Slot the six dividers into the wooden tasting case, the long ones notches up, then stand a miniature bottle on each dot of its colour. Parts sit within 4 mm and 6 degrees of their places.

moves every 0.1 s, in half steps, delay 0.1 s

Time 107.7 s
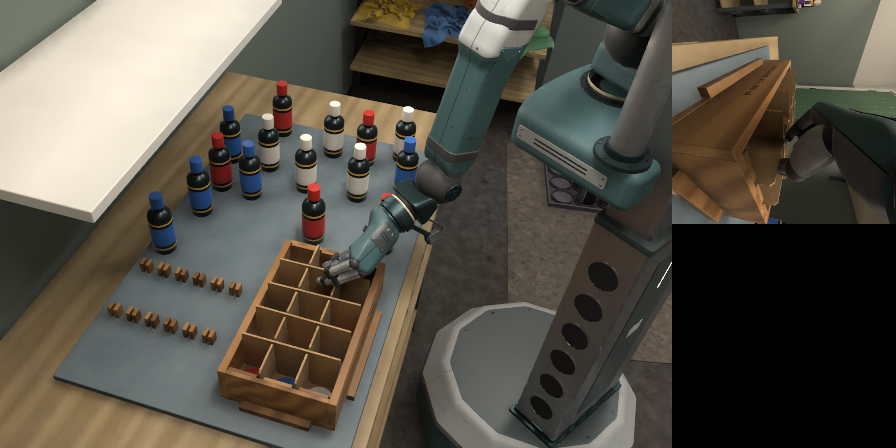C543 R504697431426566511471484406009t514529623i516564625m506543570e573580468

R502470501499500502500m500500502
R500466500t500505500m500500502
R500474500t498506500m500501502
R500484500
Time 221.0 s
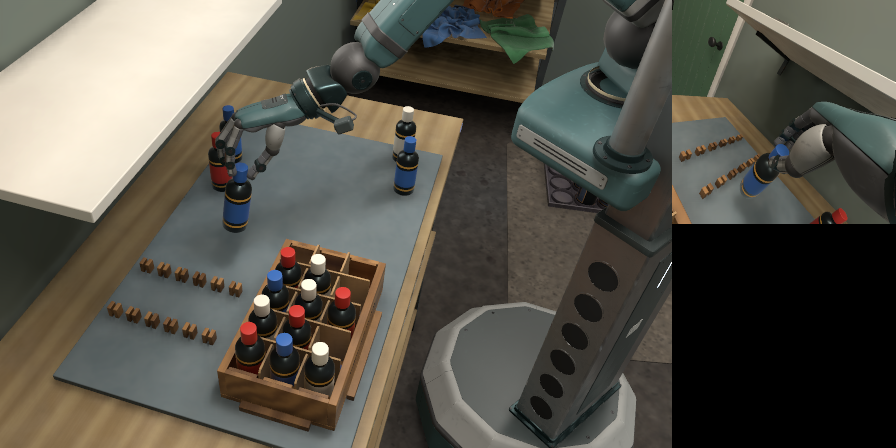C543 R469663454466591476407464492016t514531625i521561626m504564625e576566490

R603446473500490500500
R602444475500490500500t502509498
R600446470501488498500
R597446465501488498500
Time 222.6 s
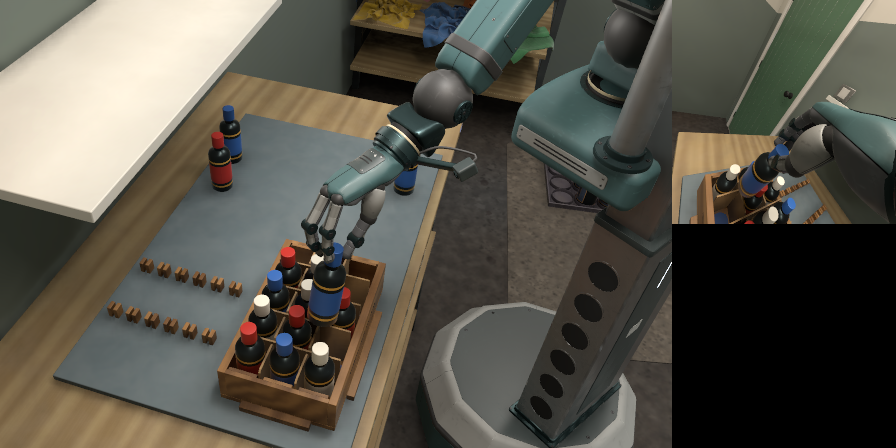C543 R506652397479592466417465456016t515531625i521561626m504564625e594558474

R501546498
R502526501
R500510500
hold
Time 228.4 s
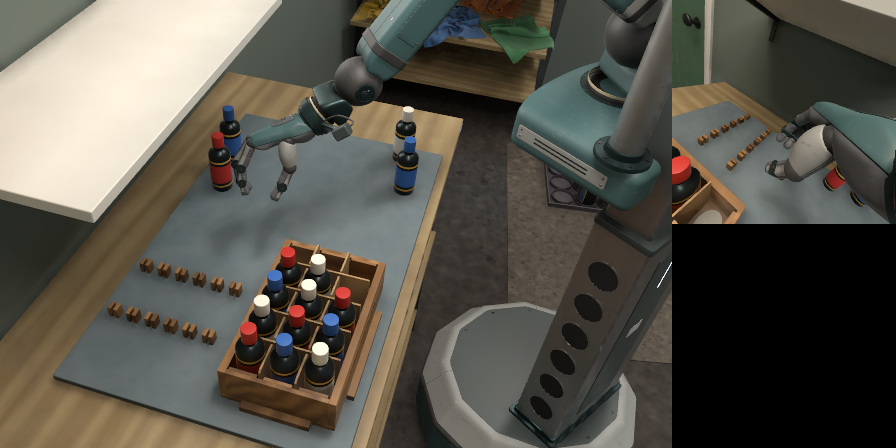C543 R475675459479592466402483514033t515523625i522571626m504570625e573569491

R451504603491526501500
R451504603491526501500
R451502603491524501500
R454502602493524502500
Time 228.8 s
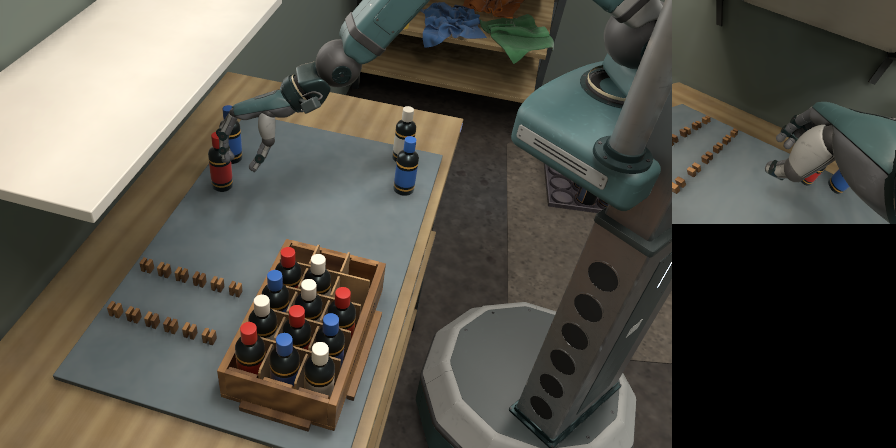C543 R465676479473589464407485533033t515523625i522571626m504570625e568572499

R454502602493524502500
R456504597493522502500
R462504582493518502500
R472502562495514502500
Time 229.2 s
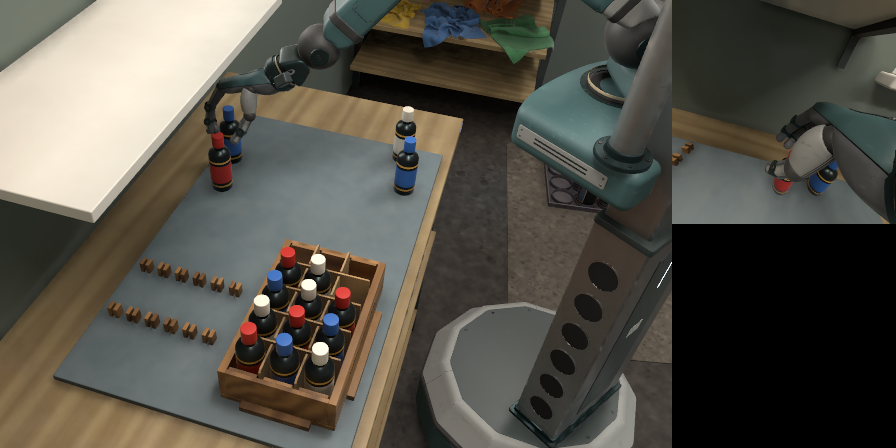C543 R455676500467587464414487549033t515523625i522571626m504570625e564577507

R486506537497508501500
R495510518
hold
hold
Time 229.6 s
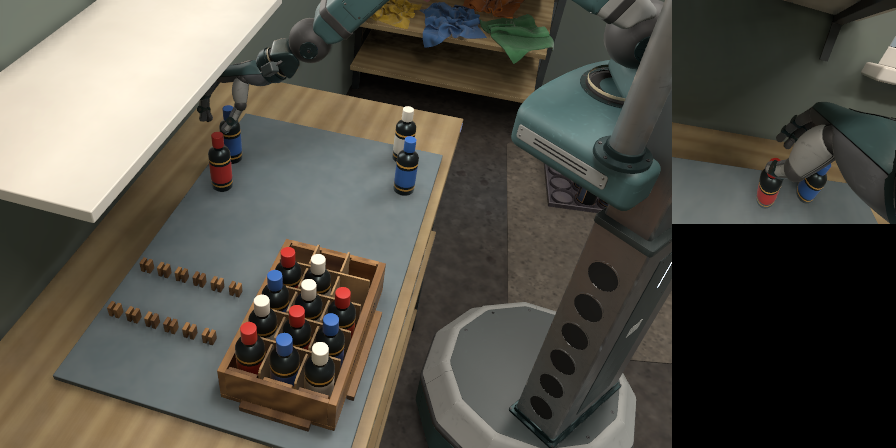C543 R451677508464586464417488555033t515523625i522571626m504570625e562580510

hold
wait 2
R501510498
R503520499t500508499i499493499m500495500
R503530499
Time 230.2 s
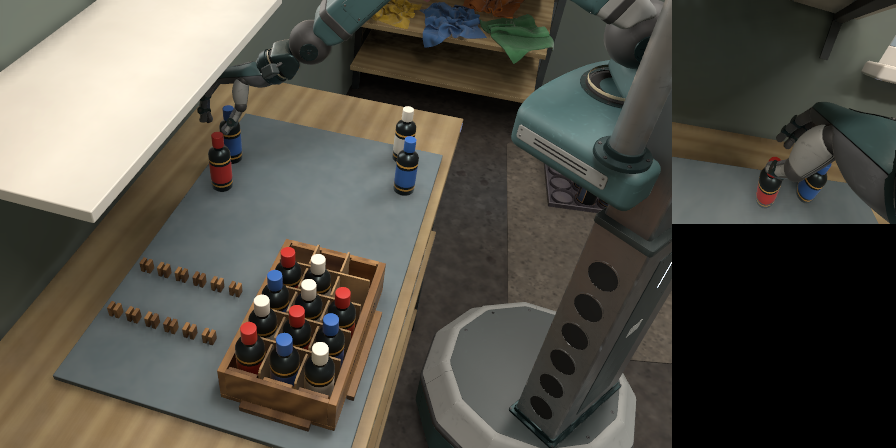C543 R451679508464586464417488555033t515523625i522571626m504570625e562581510

R500532500i500493500m500495500
R500532500t500504500i500495500m500495500
R500524500t500500501i500495500m500495500
R502514501t500498500i500499500m500495500
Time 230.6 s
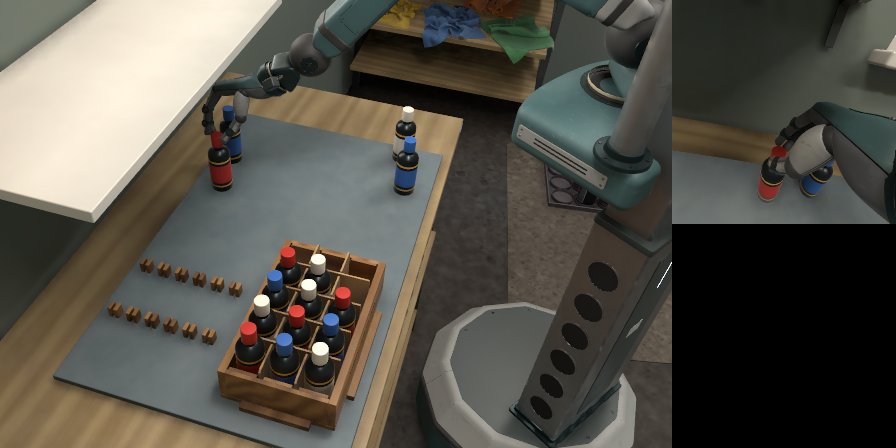C543 R451685508464586464417488555019t515530624i521564626m504564625e559585510

Rt500501500i500498500m500499500
Rt500507498i500496499
Rt500511497i500494498m500499499
hold
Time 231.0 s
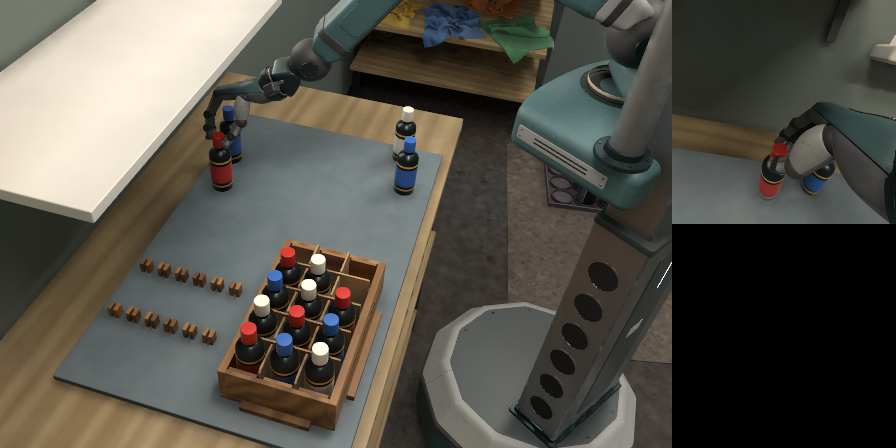C543 R451687508464586464417488555018t515529625i521563626m504562626e559586510

R500500500i499493498m500497499
Rt501508498
hold
hold
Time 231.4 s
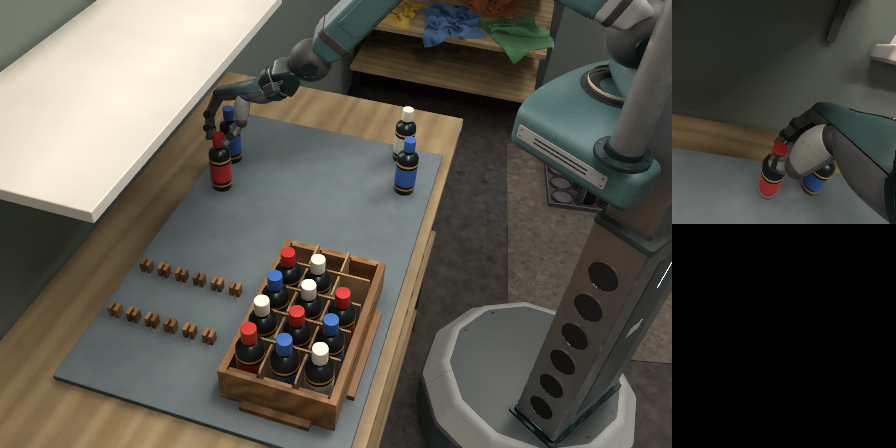C543 R451687508464586464417488555017t515530624i521562626m504562625e559586510

R503486497
R510470491500498500500
R530460467500496500500
R552460443500492500500
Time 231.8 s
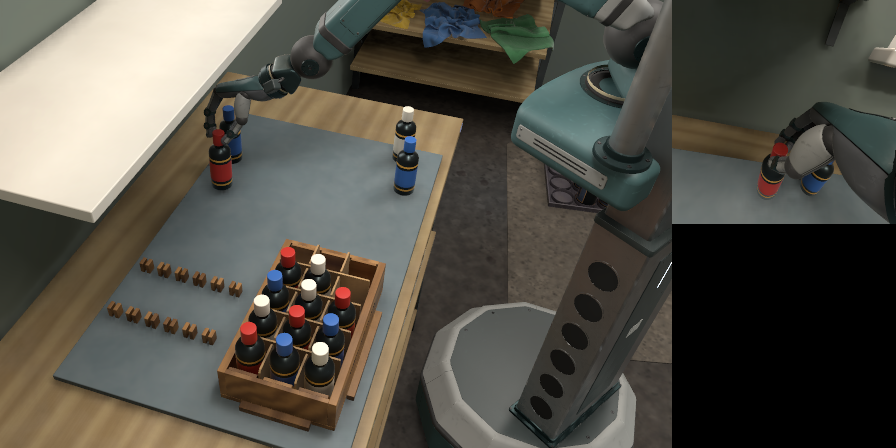C543 R452684507464586464417488554017t515530624i521562626m504562625e560583510

R567460427500488500500
R572460420500486500500
R572458419500486500500
R573458417500486500500
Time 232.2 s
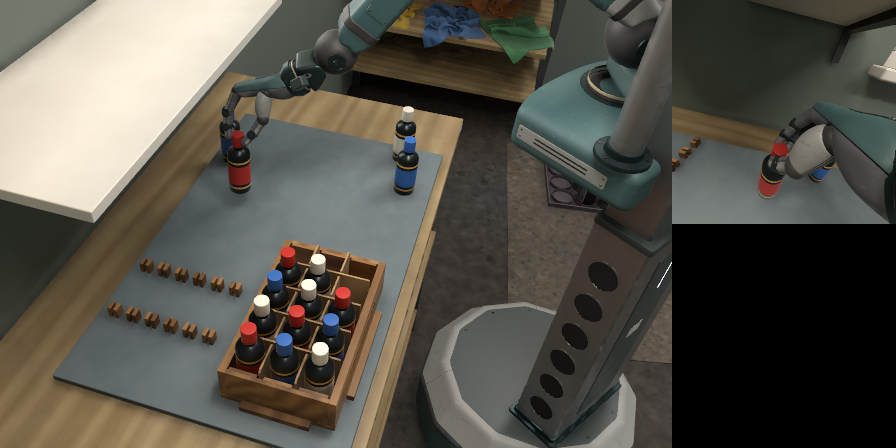C543 R464676494466586462413487548017t515530624i521562626m504562626e568572504

R573458417501484498500
R573460417501484498500
R573458417498484499500
R574460415498482499500
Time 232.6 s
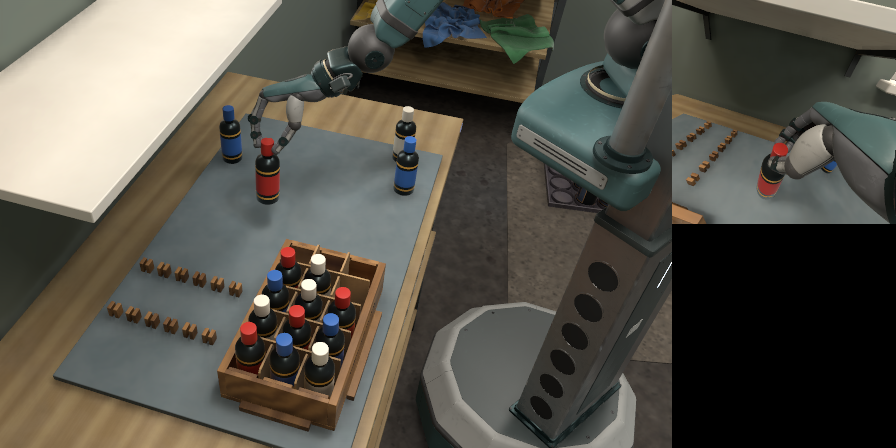C543 R479667477471586458408487538017t515530624i521562626m504562626e579561499

R574462413500482500500
R576468414501480498500
R576476414501480498500
R577484412500478500500
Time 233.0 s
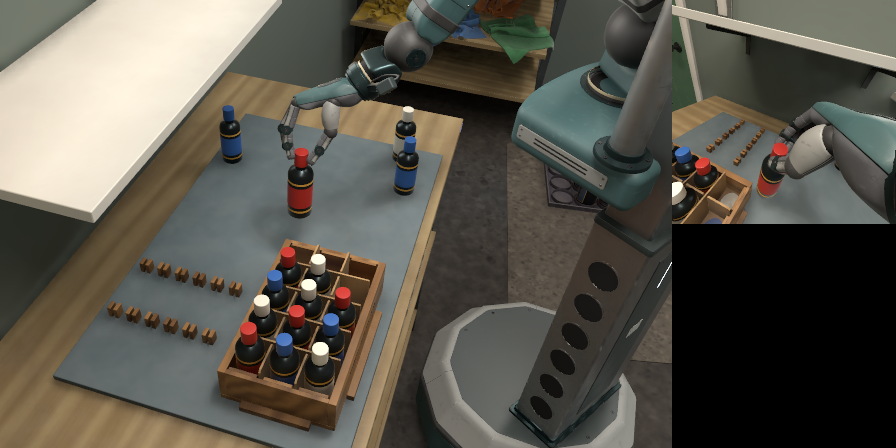C543 R495660460476586455404487526017t515530624i521562626m504562626e591553495

R578496410500478500500
R574504413498478499500
R563508426498482499500
R550510442498486499500
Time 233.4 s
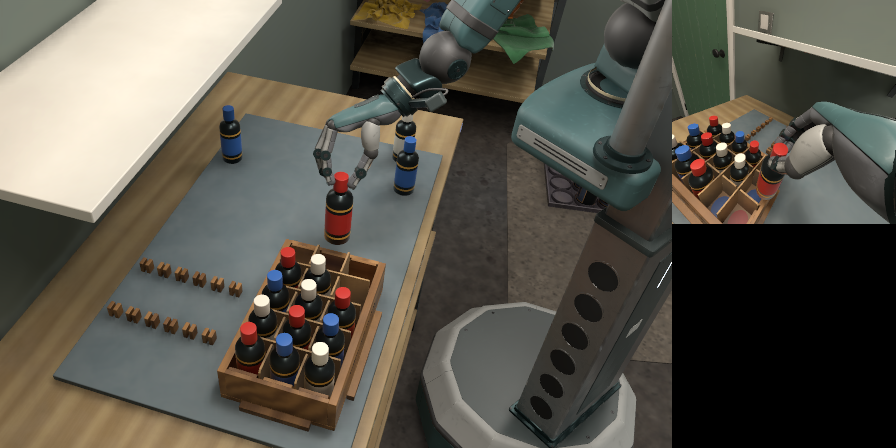C543 R510659443483586452401487511017t515530624i521562626m504562626e598550490

R532510463501490498500
R516508481
R506504490500498500500
hold
